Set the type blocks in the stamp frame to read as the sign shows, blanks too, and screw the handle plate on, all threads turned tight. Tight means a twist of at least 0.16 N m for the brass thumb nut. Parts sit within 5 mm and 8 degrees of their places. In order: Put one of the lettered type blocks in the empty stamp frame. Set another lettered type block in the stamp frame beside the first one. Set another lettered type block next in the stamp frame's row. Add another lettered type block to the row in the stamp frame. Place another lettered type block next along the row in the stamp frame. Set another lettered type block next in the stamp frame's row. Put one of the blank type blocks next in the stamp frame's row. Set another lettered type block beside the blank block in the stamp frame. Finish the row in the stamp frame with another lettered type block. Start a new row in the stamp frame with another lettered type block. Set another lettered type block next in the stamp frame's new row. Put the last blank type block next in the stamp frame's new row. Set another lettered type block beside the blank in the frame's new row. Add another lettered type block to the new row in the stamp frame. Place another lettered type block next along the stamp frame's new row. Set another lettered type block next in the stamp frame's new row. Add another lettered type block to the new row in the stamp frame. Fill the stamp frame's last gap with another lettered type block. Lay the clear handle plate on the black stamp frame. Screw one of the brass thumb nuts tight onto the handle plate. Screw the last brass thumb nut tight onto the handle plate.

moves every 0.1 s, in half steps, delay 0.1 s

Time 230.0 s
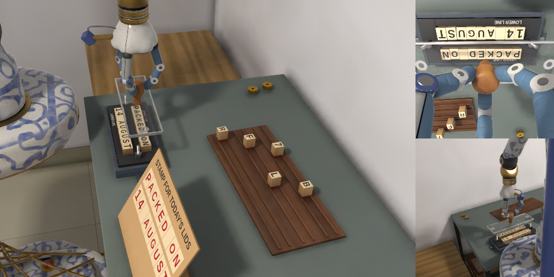C537 R466638479498600501526500597025t500480646i518511646m482511646e411519464

hold
hold
hold
hold
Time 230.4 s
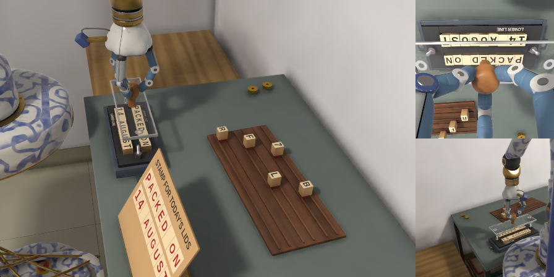C537 R465639478498600501526500597025t500480646i518511646m482511646e409519462

hold
R500512500
R500522500
R502522501
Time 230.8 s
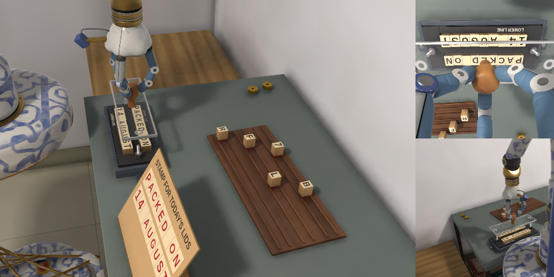C537 R465639478498600501526500597025t500480646i518511646m482511646e410520462

R500514500
R498506499
hold
hold
